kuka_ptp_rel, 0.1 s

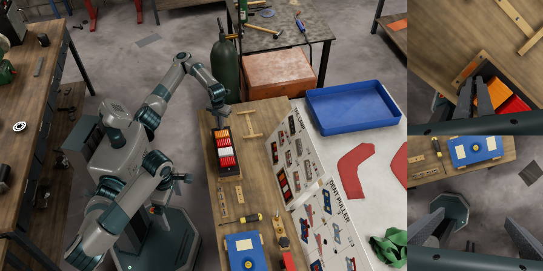R joints 148 48 -101 100 -45 115 -122, 417 -298 446, 0 0 -100, 0 -100 0, 128. L joints 128 85 -120 134 98 -93 122, 382 435 76, 0 0 -100, 96 -28 0, 7. Torso joints 628. Base. Camera 805 -856 1541, -25 62 -75, 96 26 -11

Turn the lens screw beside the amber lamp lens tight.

L: PTP_REL {A1 0.15, A2 -0.01, A3 -0.18, A4 0.00, A5 0.00, A6 0.02, A7 -12.28}
L: GRIP(0.2)
